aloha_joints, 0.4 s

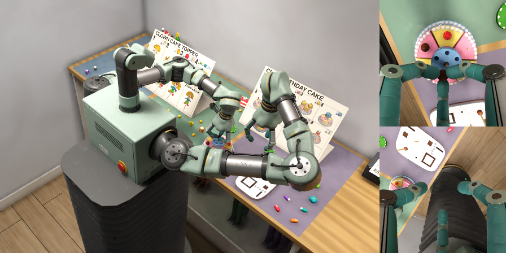R joints 131 67 -98 124 -109 133 8, 331 -330 1111, 0 0 -100, -100 -5 0, 53, tips 0 -35 147, 30 17 147, -30 18 146. L joints 85 -3 -92 90 -138 121 68, 427 -79 874, 4 15 -99, 96 27 8, 12, tips 0 14 132, 12 -7 132, -12 -6 132. Torso joints 330. Base. Camera -523 -760 2018, 54 49 -68, 70 -71 4
[1.475, -0.054, -1.599, 1.574, -2.416, 2.104, 1.187, 0.08, 0.000, 0.014, 0.132, 0.012, -0.007, 0.132, -0.012, -0.006, 0.132, 2.280, 1.177, -1.705, 2.169, -1.911, 2.327, 0.136, 0.38, 0.000, -0.035, 0.147, 0.030, 0.017, 0.147, -0.030, 0.018, 0.146, 0.330, 0.000, 0.000, 0.000]

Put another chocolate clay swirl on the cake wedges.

[1.461, -0.172, -1.617, 1.450, -2.419, 2.072, 1.167, 0.00, 0.000, 0.013, 0.131, 0.010, -0.006, 0.130, -0.009, -0.006, 0.130, 2.279, 1.175, -1.704, 2.169, -1.909, 2.326, 0.139, 0.37, 0.000, -0.035, 0.147, 0.030, 0.017, 0.147, -0.030, 0.018, 0.146, 0.330, 0.000, 0.000, 0.000]
